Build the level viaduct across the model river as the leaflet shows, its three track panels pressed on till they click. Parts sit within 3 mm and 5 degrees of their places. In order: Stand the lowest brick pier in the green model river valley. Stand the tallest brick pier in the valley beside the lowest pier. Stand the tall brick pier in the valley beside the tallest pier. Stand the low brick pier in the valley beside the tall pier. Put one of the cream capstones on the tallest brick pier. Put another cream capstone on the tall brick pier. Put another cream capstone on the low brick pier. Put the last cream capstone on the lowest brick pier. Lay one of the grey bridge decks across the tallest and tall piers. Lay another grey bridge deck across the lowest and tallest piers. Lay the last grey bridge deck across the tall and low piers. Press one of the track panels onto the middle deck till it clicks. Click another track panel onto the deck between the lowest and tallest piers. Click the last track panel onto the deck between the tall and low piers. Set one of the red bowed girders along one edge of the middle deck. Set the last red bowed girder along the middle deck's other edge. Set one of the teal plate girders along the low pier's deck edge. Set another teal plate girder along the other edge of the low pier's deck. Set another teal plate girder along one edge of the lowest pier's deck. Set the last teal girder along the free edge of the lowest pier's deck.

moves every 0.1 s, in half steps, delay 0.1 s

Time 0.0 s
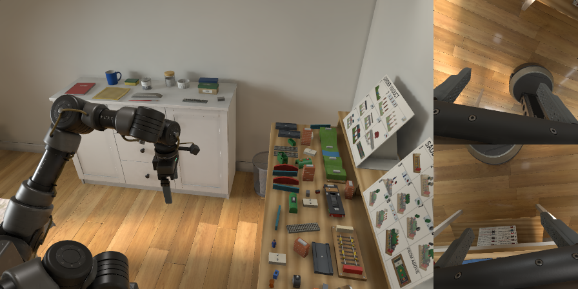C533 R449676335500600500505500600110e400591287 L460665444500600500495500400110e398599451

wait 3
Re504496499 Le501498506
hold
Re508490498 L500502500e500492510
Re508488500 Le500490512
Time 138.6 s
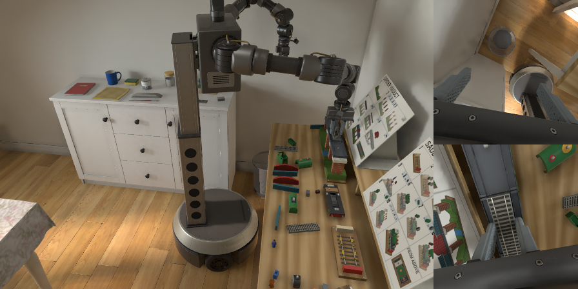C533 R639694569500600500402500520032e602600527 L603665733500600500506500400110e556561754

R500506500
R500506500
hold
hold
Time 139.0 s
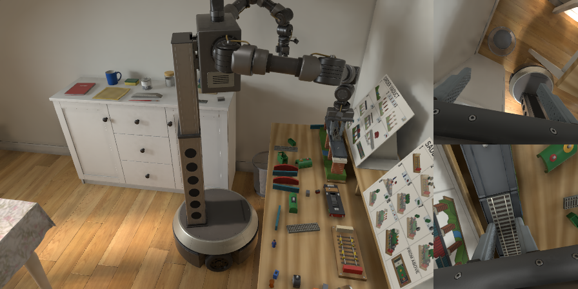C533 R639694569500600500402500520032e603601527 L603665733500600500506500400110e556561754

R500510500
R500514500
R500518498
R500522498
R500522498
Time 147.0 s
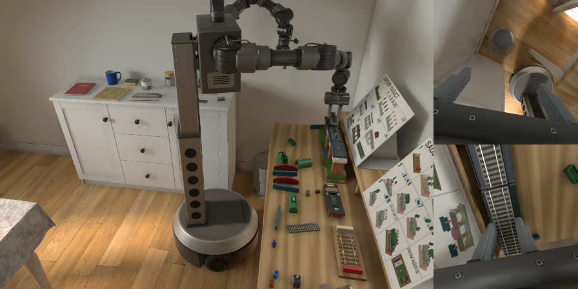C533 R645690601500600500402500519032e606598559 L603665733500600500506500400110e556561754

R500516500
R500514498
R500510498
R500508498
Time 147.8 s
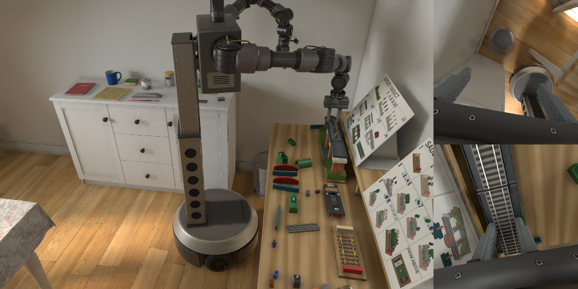C533 R645694601500600500402500520032e606602561 L603665733500600500506500400110e556561754

hold
hold
R500510500
R500516500
R500520500
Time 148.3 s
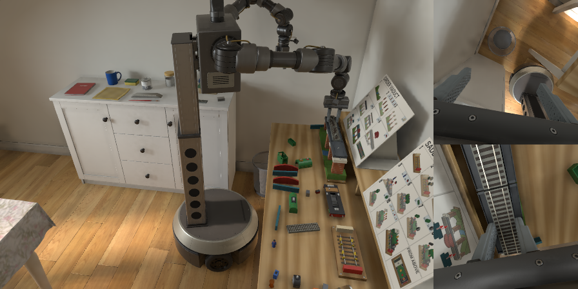C533 R645695601500600500402500520032e605602561 L603665733500600500506500400110e556561754

R500522500
R500524500
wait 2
R500512500
R500504498500500502511
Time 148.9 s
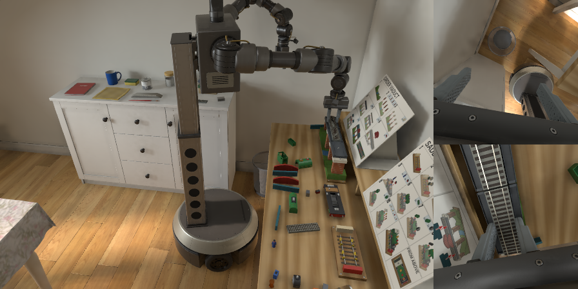C533 R645695601500600500402500520032e605602561 L602665733500600500506500400110e556561754

R500500500
R500500500
hold
hold
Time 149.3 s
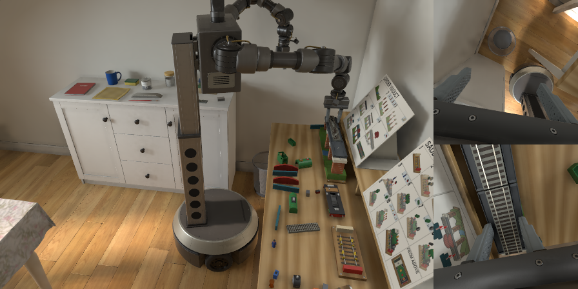C533 R645695601499600500402499519043e605602561 L603666733500600500506500400110e556561754

hold
hold
R499486496
R496472489
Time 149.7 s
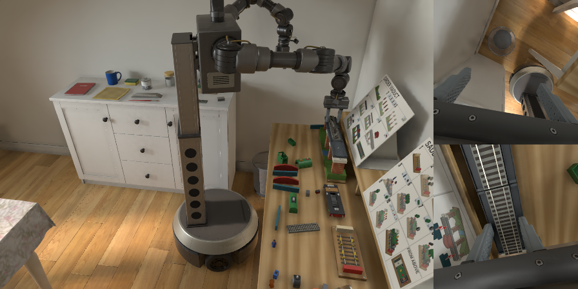C533 R645695601499600500402499519043e605602561 L603665733500600500506500400110e556561754

R484468462500500498500
R471476430e502464410
R467488409e497464396
R461500402e491478396
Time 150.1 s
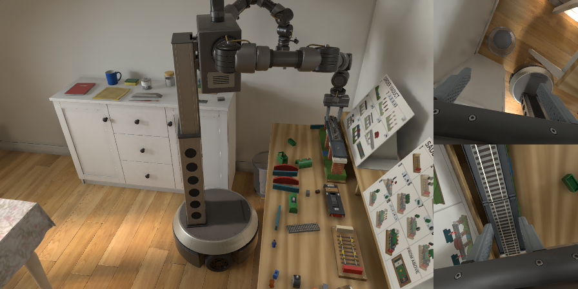C533 R641689591501600500402501519043e606595544 L603665734500600500506500400110e556561754

R459504400
R461504402
R461504402
R459504402
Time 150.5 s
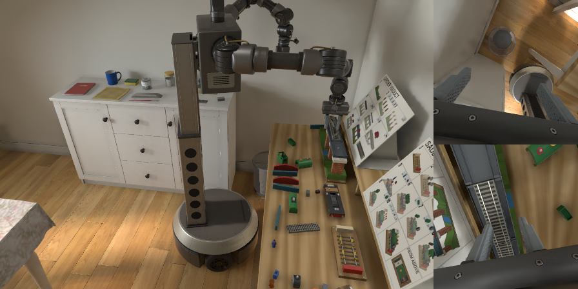C533 R633690570501600500402501520043e601594521 L603665733500600500506500400110e556561754

R459504402
R461504402
R461506402
R461508402
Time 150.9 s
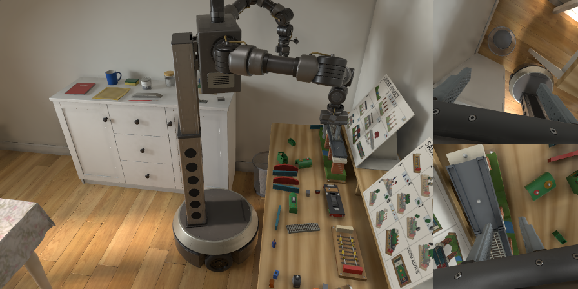C533 R625690551501600500402501519043e594594506 L603665733500600500506500400110e556561754

R461510402
R462514404
R463536412
R470558426
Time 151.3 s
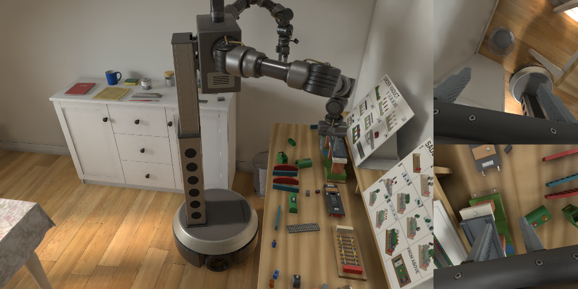C533 R617692530500600500402500519043e582595489 L603665733500600500506500400110e556561754

R478578443
R486582462e491538496
R491566475
R495542487
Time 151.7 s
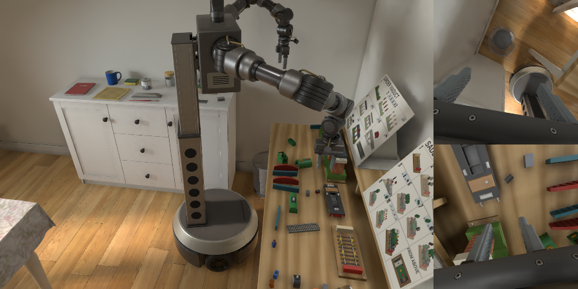C533 R612708518500600500402500519043e576602484 L603665733500600500506500400110e556561754

R497520495
hold
hold
R500500500
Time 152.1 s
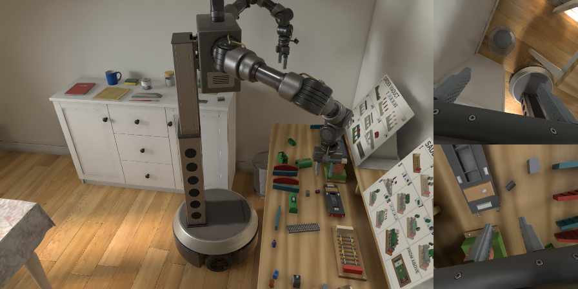C533 R611713516500600500402500519043e576605484 L603665733500600500506500400110e556561754

B500500499
B500500490
B500500473
R497500496 L501498496 B500500455
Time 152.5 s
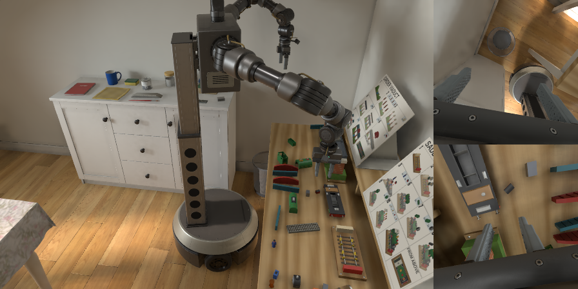C533 R609713514500600500402500521043e575605483 L605666731500600500504500400110e557561754

B500500443
R499502494 L503498493 B500500440
B500500444
B500500454
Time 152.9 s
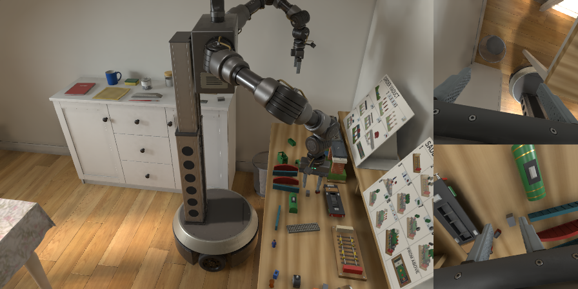C533 R590713494500600500407500538043e552605471 L623665709500600500487500401110e578561741

B500500470
L497502507 B500500488
R503498505 L497500507
L499500504
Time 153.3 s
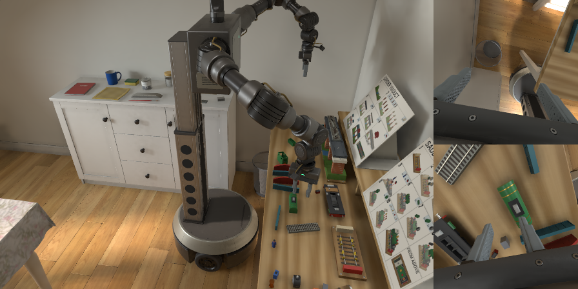C533 R581713487500600500410500544043e538605465 L630665699500600500480500402110e590561732

hold
hold
R499500496500502500500
R498500490500508500500
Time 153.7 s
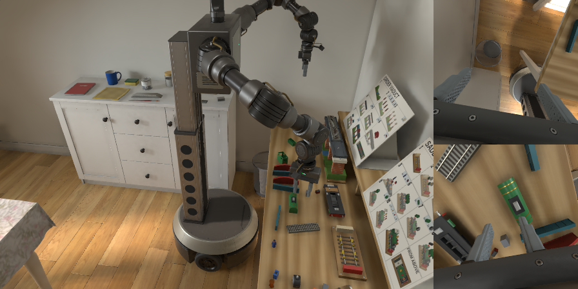C533 R581713488500600500410500544043e539605466 L630665700500600500480500402110e590561732

R496500480500518500500
R494502462500534500500
R491502445500548500500
R488504433500558500500
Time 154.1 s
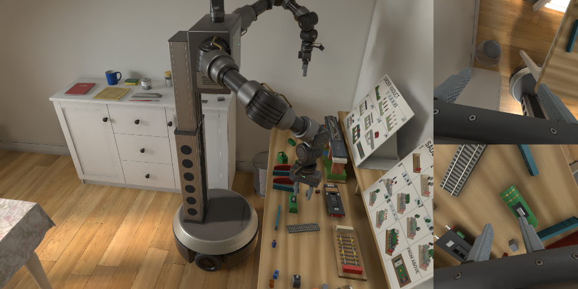C533 R580713482500600500420500560043e536606465 L630665700500600500480500402110e589561732

R490502431500562500500
R490502431500564500500
R489502429500564500500
R490502433500560500500e487502495
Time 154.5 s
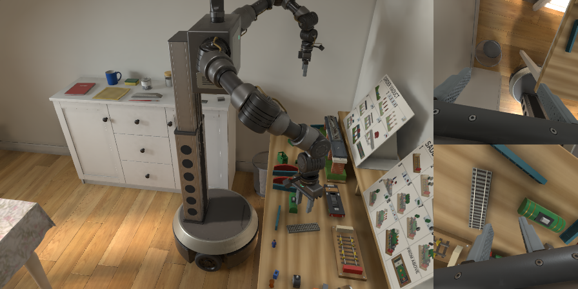C533 R578714467500600500455500590043e530607462 L630665700500600500480500402110e589561732

R489502439500554500500
R492502453500540500500
R496502470500526500500
R500500488
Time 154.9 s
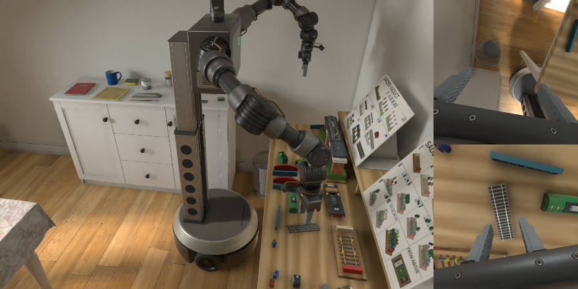C533 R576715456500600501489499599043e528608461 L630665700500600500480500402110e590561732

R500498498498504500500
hold
R500500500
R500502500
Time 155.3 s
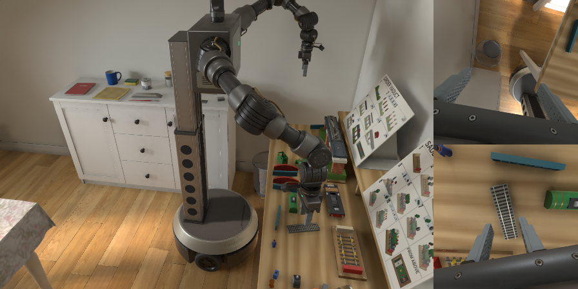C533 R576714455500600500493500600043e528608461 L630665700500600500480500402110e590561732

R500512500
R500526500
R500540500500498498500
R500546502
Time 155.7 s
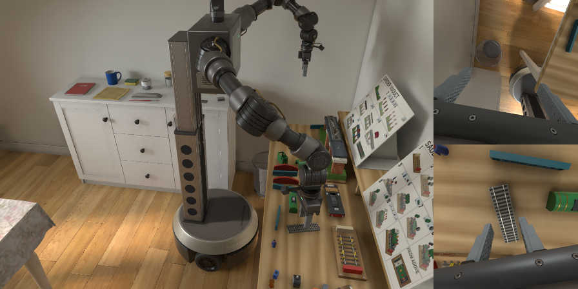C533 R576718455500600500493500600043e529610462 L630665700500600500480500402110e590561732

R500540500
R500528500
R498514500
hold
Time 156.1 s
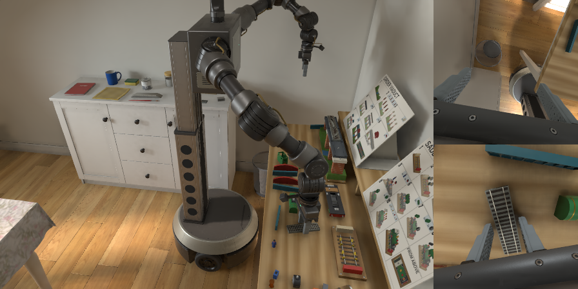C533 R576726455500600500492500600043e531615464 L630665700500600500480500402110e590561732

hold
R500498500500500500460
R502498500500500500460
R500500500500500500460
R500500500500500500467
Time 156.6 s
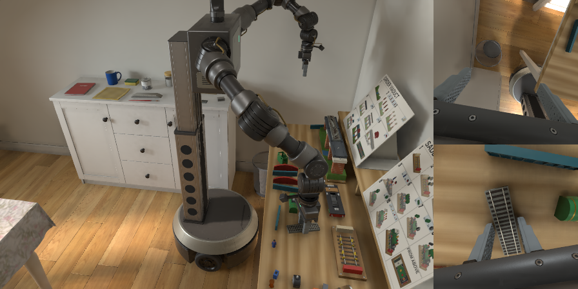C533 R576726455500600500492500600033e531615464 L630665700500600500480500402110e590561732

hold
hold
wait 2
R500486500
R500466502
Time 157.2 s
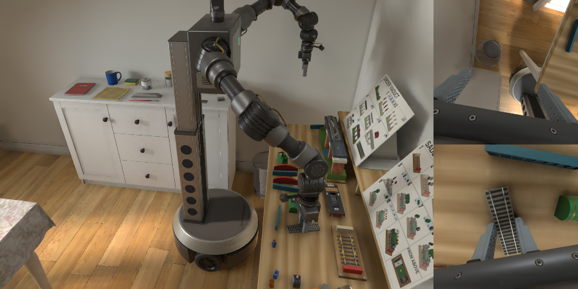C533 R576726455500600500492500600032e531615464 L630665700500600500480500402110e590561732

R506438509
R510420520500498502500e495450487
R527428543500484502500
R542446565500468502500
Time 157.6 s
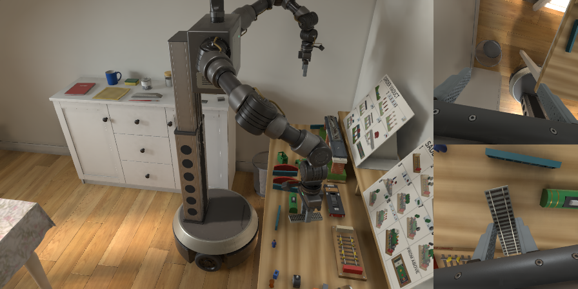C533 R578712458500600500490500600032e528608461 L629665700500600500480500402110e590561732

R553460579500462500500
R556468584500462500500
R554472585500464500500
R555472587500462500500
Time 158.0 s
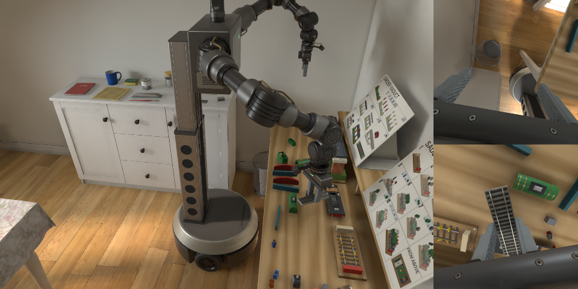C533 R589704474500600500463501593032e536603464 L630665700500600500480500402110e590561732

R555472587500464502500e567484539
R557472586500464502500e566482543
R557470588500464500500e567480547
R557472586500464500500
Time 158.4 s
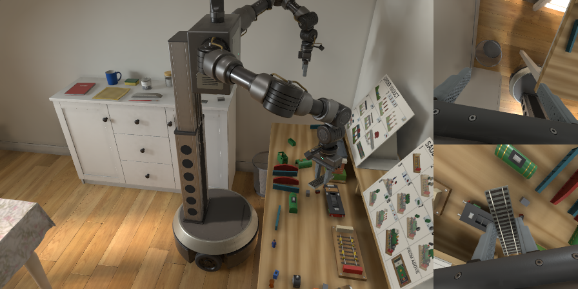C533 R601698493500600500440500580032e550601472 L630665700500600500480500402110e589561732

R557472586502462500500
R555474587502460500500
R557478586500462500500
R557484588500464500500
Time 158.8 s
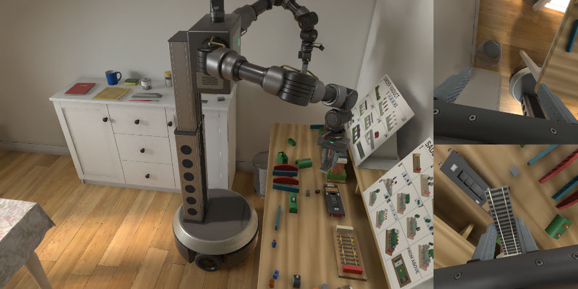C533 R613692511500600500420500560032e563597484 L630665700500600500480500402110e590561732

R560488590500464500500
R557492588500464498500e558490584
R557494586500464498500
R552494581500466498500
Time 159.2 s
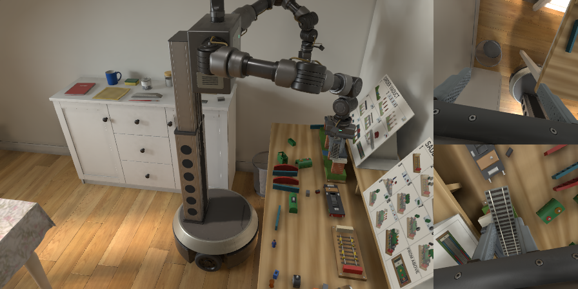C533 R625690530500600500407500536032e576596501 L630665700500600500480500402110e590561732

R540496563500474500500
R524496538500484500500
R512498516500492500500
hold
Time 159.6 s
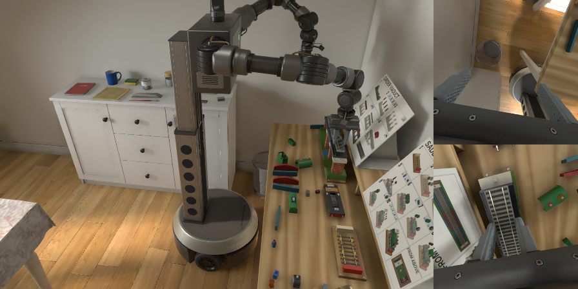C533 R633689542500600500402500520032e583595516 L630666700500600500480500402110e590561732

hold
hold
R500504498
R499510496
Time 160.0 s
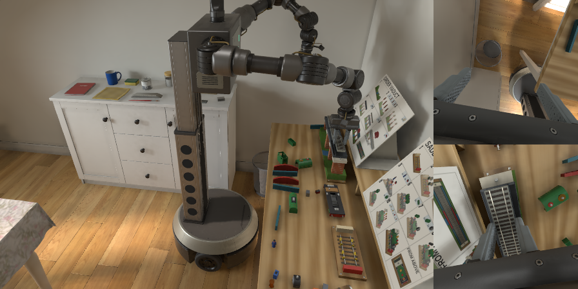C533 R633689542500600500402500520032e583595517 L630665700500600500480500402110e590561732

R499514496
R500514498502498498500
R500514500
R500510500500500500500
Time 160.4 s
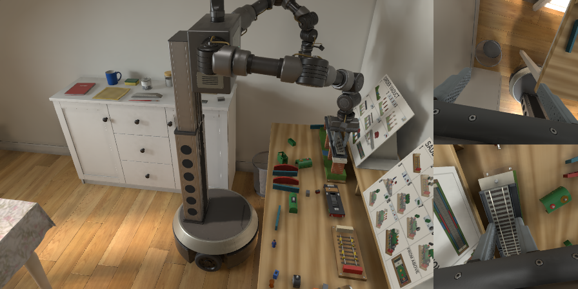C533 R633692541500600500402500519032e583597516 L630665700500600500480500402110e590561732

R500508502
R500508502
R500510500
R500508500
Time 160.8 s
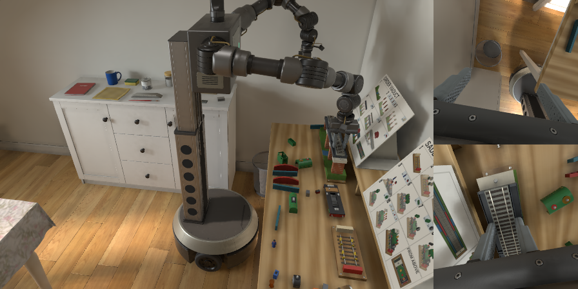C533 R633694541500600500402500519032e583599517 L630665700500600500480500402110e590561732

hold
hold
hold
R500510498
R500516498
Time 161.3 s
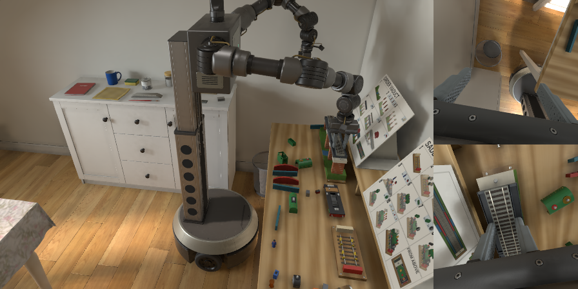C533 R633695542500600500402500519032e583599517 L629665700500600500480500402110e590561732

R500520498
R500522498
R500524498
R500524498
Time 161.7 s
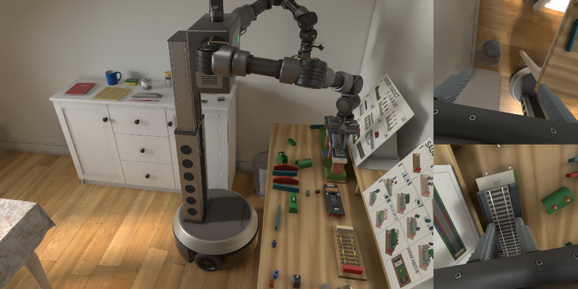C533 R633695542500600500402500519032e584599518 L629665700500600500480500402110e590561732

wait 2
R500512498
R500504498500500500511
R500502498
R500500498
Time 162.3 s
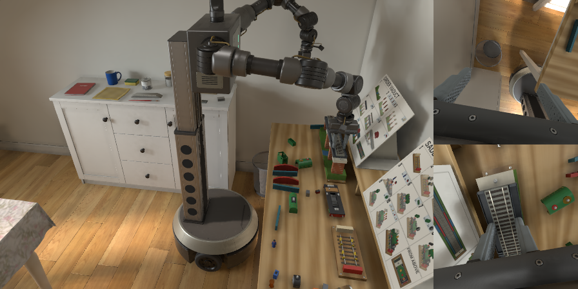C533 R633695542500600500402500519032e583599517 L629665700500600500480500402110e590561732

hold
hold
hold
R498484500
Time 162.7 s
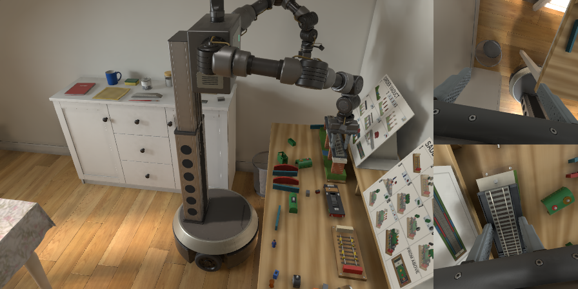C533 R633695541500600500402500519043e583599517 L630665700500600500480500402110e590561732

R492468502500496500476
R474462501500480500500
R451470500500462502500e486462460
R427490501500446500500
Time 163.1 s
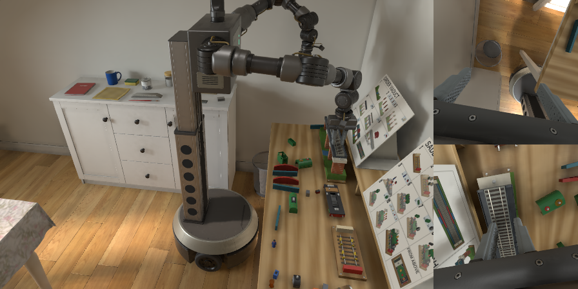C533 R629689542500600500400500509020e582595514 L630665700500600500480500402110e590561732

R410512500500436500500
R413530502500432502500
R421540502500430502500
R421548502500428500500
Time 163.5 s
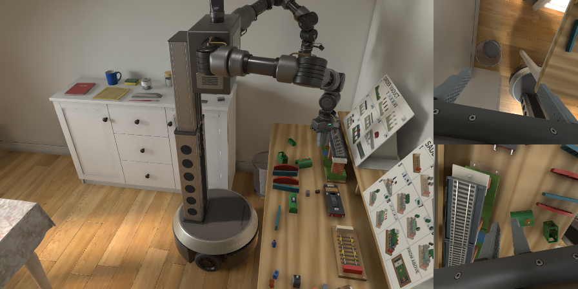C533 R610693542500600500410500457019e577593502 L629665700500600500480500402110e589561732

R415552501500428500500e487518478
R411554502500430502500
R413554502500430502500
R411556502500430500500e484548481
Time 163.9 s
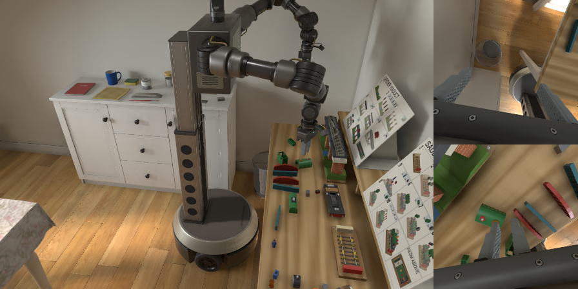C533 R591705543500600500444500417019e574598498 L630665700500600500480500402110e590561732

R419550503500434500500e481552479
R437540501500450500500e485542485
R461524500500468500500
R480512502500484500500
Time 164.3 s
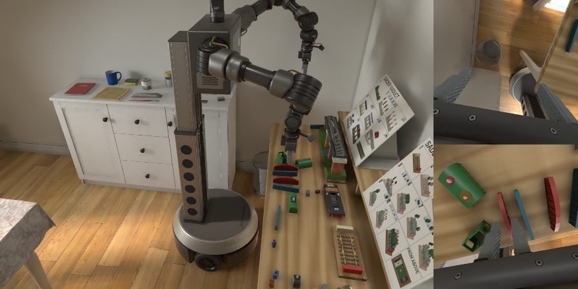C533 R579713543500600500477500403019e571605495 L630665700500600500480500402110e589561732

hold
hold
hold
R500510500
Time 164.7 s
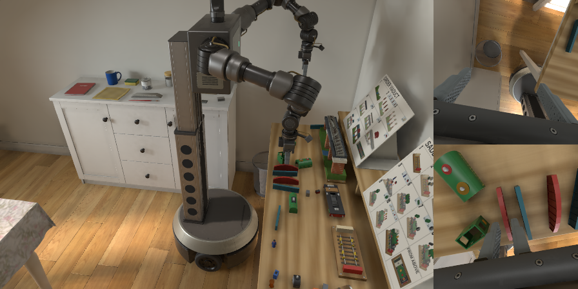C533 R577714543500600500481500402019e571607495 L630665700500600500480500402110e589561732

R500522500502502502500
R498534500
R500538500500500500500
R500532500
